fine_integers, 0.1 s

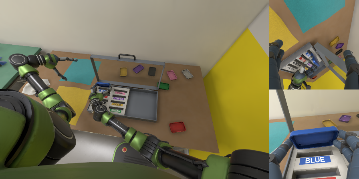R 494 327 935, 97 1 -25, 2 -100 2, 91, tips 0 -55 146, 12 57 146, -12 49 147. L 524 553 1032, 31 -45 -84, 78 -39 49, 126, tips 0 75 145, 12 -74 147, -12 -74 147. Base. Camera 101 17 1599, 52 10 -85, 19 -98 0
49364,32697,93483,24791,344,19247,9102,0,-5495,14596,1151,5714,14647,-1152,4920,14705,52425,55287,103231,22284,12701,579,12610,0,7518,14543,1152,-7409,14653,-1151,-7409,14653,0,0,0

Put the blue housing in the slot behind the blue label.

49378,32676,93358,24967,195,18990,7628,0,-4430,14685,1152,4316,14747,-1151,4698,14711,52408,55273,103252,22286,12702,581,12610,0,7519,14543,1152,-7410,14652,-1151,-7410,14652,0,0,0
